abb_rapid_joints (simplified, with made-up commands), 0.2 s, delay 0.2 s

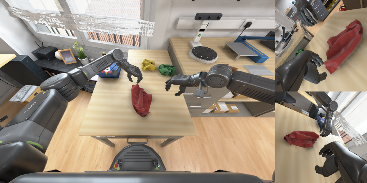R joints 92 70 -96 121 83 -41 2, 432 -200 900, 6 7 -100, 64 76 9, 39, tips 15 20 124, 21 74 125, 4 74 125, -12 75 121, -28 76 110. L joints 78 17 -76 57 104 -67 -70, 577 21 832, 10 -2 -99, 17 99 0, 28, tips 15 -25 124, 21 -68 125, 4 -68 125, -12 -69 121, -28 -71 109. Torso joints 252. Base. Head 0 49. Camera 108 -2 1332, 60 0 -80, 0 -100 0
T_ROB_R: MoveAbsJ [92.2,70.2,-96.0,121.5,83.4,-41.3,2.4], v10, fine, tool0;
T_ROB_R: g_MoveTo 38.8;
T_ROB_R: Set_thumb [14.8,19.8,124.3];
T_ROB_R: Set_index [21.1,73.6,125.5];
T_ROB_R: Set_middle [3.9,73.7,125.1];
T_ROB_R: Set_ring [-12.0,74.7,121.5];
T_ROB_R: Set_little [-27.9,76.4,109.6];
T_ROB_L: MoveAbsJ [77.8,16.9,-76.2,57.3,103.7,-67.4,-70.0], v10, fine, tool0;
T_ROB_L: g_MoveTo 27.7;
T_ROB_L: Set_thumb [15.0,-25.5,124.3];
T_ROB_L: Set_index [21.1,-68.2,125.1];
T_ROB_L: Set_middle [4.1,-68.3,124.9];
T_ROB_L: Set_ring [-12.1,-68.8,121.5];
T_ROB_L: Set_little [-27.9,-70.9,109.2];
Set_torso [251.5];
Set_base [0.0,0.0,0.0];
Set_head [0.0,48.7];

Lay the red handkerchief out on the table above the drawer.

T_ROB_R: g_MoveTo 39.0;
T_ROB_R: Set_thumb [15.0,20.4,124.3];
T_ROB_R: Set_index [21.0,72.9,125.4];
T_ROB_R: Set_middle [3.9,73.3,125.1];
T_ROB_R: Set_ring [-12.5,74.4,121.5];
T_ROB_R: Set_little [-27.8,76.2,109.5];
T_ROB_L: MoveAbsJ [77.8,17.2,-76.0,57.3,103.7,-67.6,-70.1], v10, fine, tool0;
T_ROB_L: g_MoveTo 28.1;
T_ROB_L: Set_thumb [15.1,-25.1,124.4];
T_ROB_L: Set_index [21.1,-68.4,125.1];
T_ROB_L: Set_middle [4.1,-68.4,125.0];
T_ROB_L: Set_ring [-12.1,-68.7,121.5];
T_ROB_L: Set_little [-27.8,-70.7,109.2];
